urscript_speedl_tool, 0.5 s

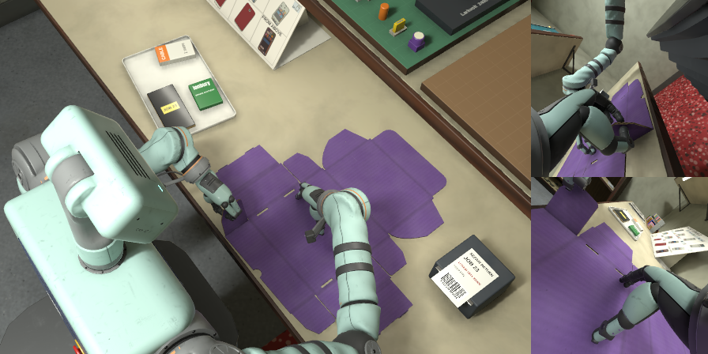R 99 1300 705, -1 100 3, -45 -4 89, 81, tips 13 -11 103, 18 89 104, 3 89 105. L -76 1264 673, 32 91 -25, -72 41 56, 3, tips 14 -22 90, 17 -40 88, 5 -36 60. Base. Camera 1312, 0 85 52, 100 0 0

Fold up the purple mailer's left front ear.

speedl(in_tool([0.001, 0.001, 0.000, 0.00, 0.00, 0.00]), a=5) # right
rq_move(26) # right
set_thumb([0.000, 0.000, 0.000]) # right
set_index([0.000, 0.000, 0.000]) # right
set_middle([0.000, 0.000, 0.000]) # right
speedl(in_tool([-0.045, -0.020, -0.022, -0.09, -0.01, -0.01]), a=5) # left
rq_move(255) # left
set_thumb([0.003, -0.016, -0.006]) # left
set_index([0.004, 0.016, -0.009]) # left
set_middle([0.000, -0.001, -0.008]) # left
set_base([0.000, 0.000, 0.000])
